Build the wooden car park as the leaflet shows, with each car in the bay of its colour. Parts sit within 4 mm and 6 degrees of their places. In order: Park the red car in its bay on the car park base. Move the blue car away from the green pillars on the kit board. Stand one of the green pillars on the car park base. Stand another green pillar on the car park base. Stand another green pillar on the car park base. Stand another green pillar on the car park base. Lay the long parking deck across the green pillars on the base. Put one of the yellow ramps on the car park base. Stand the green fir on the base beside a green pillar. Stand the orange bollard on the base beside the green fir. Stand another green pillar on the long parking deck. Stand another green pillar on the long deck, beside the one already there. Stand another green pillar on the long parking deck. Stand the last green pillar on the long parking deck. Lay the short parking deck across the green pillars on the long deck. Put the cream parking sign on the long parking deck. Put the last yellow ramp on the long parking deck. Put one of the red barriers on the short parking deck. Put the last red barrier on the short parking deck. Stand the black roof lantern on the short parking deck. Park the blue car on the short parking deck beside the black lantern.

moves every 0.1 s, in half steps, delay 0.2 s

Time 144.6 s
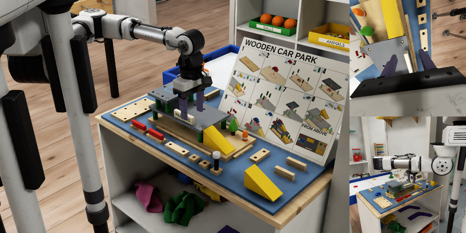C529 R509658540499600500427499431058e436597587

R561504408
R561502408
R563506406
R563504406e588500429
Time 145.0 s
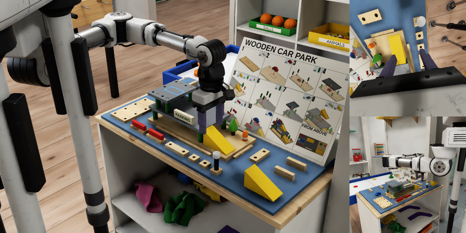C529 R522659520499600500427499431062e457598578

R563504408e582494426
R561504408
R559506408
R556510415
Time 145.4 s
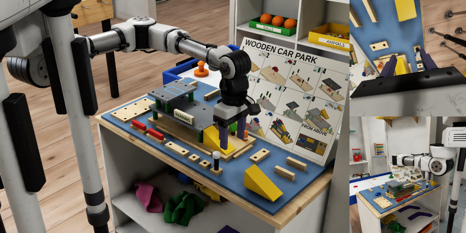C529 R536660501499600500427499431062e475598563

R548518430
R531528456
R514532480e511508478
R503520496e503502494
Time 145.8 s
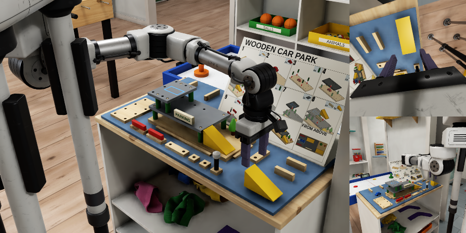C529 R548662482499600500427499431062e488600547

hold
hold
hold
hold
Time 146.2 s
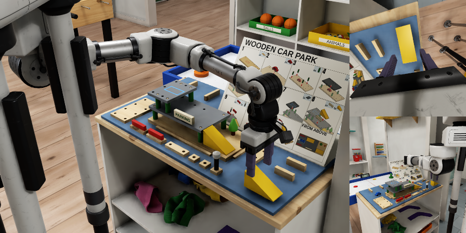C529 R551667478499600500427500431062e490602544

R500512500
R500528500
R500544500
R500552502
R498548502
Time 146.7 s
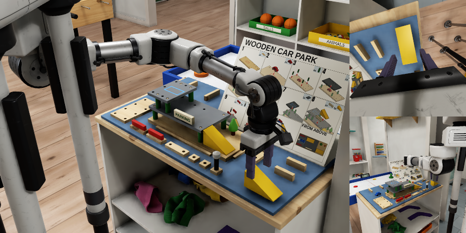C529 R551669478500600500427500431062e489603544

R498536500
R500518500
hold
hold
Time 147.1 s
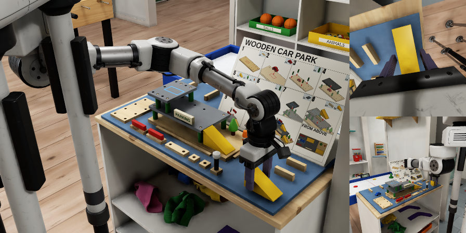C529 R551678479500600500427500431062e489608543

R500500500500500500460
R500500500500500500460
R500500500500500500460
R500500500500500500460
R500500500500500500460
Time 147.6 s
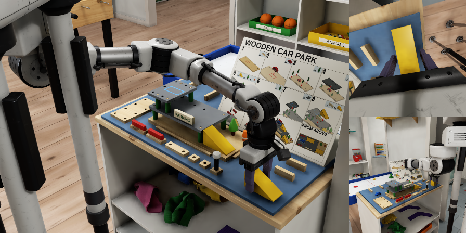C529 R551680478500600500427500431056e489609543

R500500500500500500490
R500498500500500500490
R500486500500500500490
R500468500e504476502
R498444504
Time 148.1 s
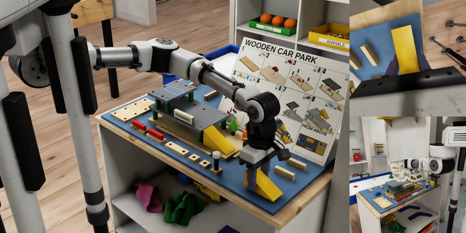C529 R551680478500600500427500431043e489609543

R495430511
R486440534
R477460563
R470478586e452484570
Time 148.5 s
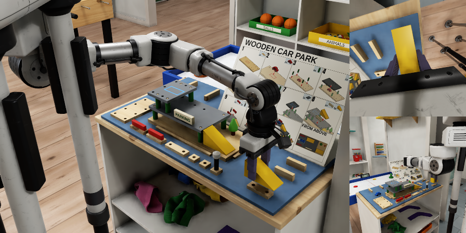C529 R550669479500600500427500431043e489603545

R463486597500500502500e443486575
R462490601e436492574
R460492604e432494571
R462490603e431490565
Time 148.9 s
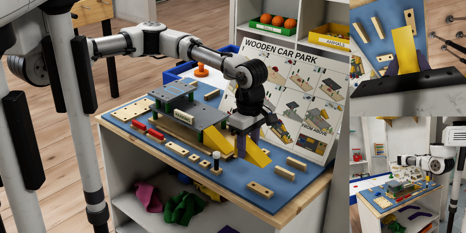C529 R544663496500600500427500431043e480600559

R462490601e427492561
R462490601e428496553
R462490601e425494549
R462490601e423490546
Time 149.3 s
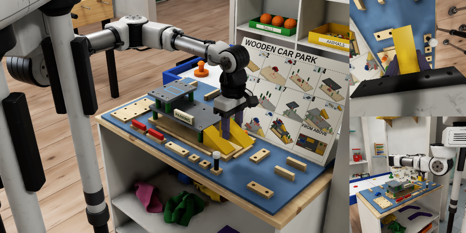C529 R536662517499600500427499431043e465599572

R462492603e426492539
R464488603e424492535
R462490601e431492529
R462490601e432494524
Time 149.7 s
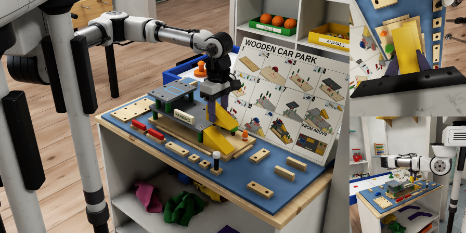C529 R528659538499600500427499431043e449597582

R462492601e434496520
R465496593e440494517
R471504580e449496512
R482518551
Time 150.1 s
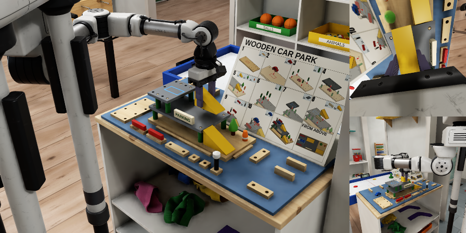C529 R521658557499600499427499431043e434596587

R491524525
R497524506
hold
hold
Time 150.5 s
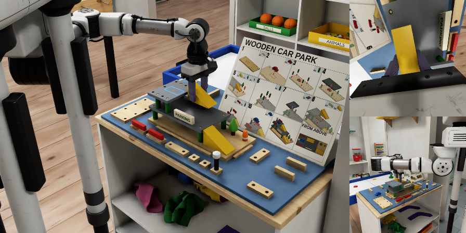C529 R516660571499600499427499431043e427597589

hold
R500502500
R498506502500500498500
R496510502
R498510500
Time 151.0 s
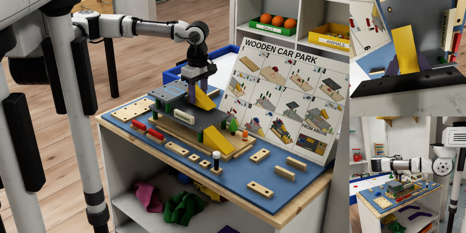C529 R515662571499600500427499431043e427598589

R500510500
R500512500
R500512500
R500508500
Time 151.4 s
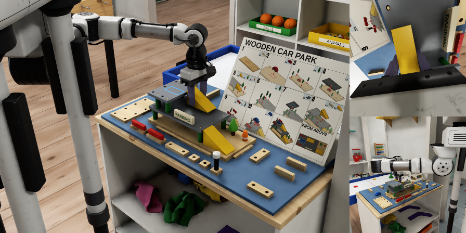C529 R515664572500600499427500431043e426599589

R500504500
hold
hold
R500500500500500500519
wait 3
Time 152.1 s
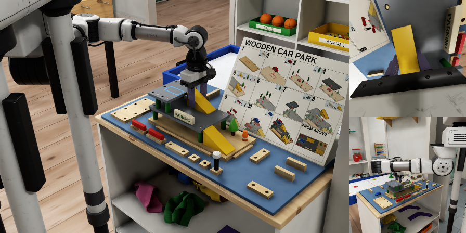C529 R515666572500600500427500431043e426600589

hold
hold
R500496500
R500486500500496500500
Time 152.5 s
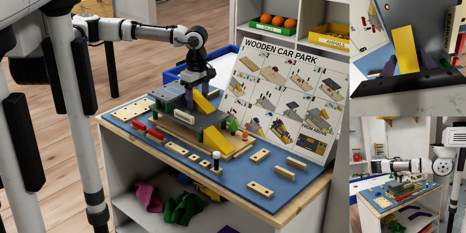C529 R515666572500600500427500431062e426600589

R500474500500490500500
R500462500500478500500
R500454500500468500500e498474500
R500450500500462500500e500470502
